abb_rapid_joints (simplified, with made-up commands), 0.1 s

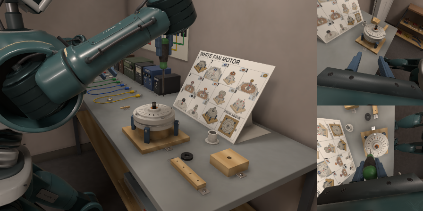R joints 118 13 -88 77 -65 103 -26, 449 -16 312, 1 0 -100, -100 -7 -1, 29. L joints 93 104 -90 137 -50 48 -48, 325 230 193, 33 -77 -55, -92 -40 1, 48. Torso joints 321. Base. Camera 50 -731 436, 44 82 -36, 88 -47 0
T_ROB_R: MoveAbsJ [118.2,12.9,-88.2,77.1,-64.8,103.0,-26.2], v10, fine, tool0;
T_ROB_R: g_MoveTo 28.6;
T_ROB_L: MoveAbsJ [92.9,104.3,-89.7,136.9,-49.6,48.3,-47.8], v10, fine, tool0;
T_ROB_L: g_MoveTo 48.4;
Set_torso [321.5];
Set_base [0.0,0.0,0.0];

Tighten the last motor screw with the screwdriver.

T_ROB_R: MoveAbsJ [119.0,14.3,-86.8,81.9,-63.1,103.0,-50.2], v200, fine, tool0;
T_ROB_R: g_MoveTo 1.2;
T_ROB_L: MoveAbsJ [92.7,104.2,-89.9,136.9,-49.7,48.1,-48.0], v10, fine, tool0;
Set_torso [323.1];
Set_base [0.0,0.2,0.0];
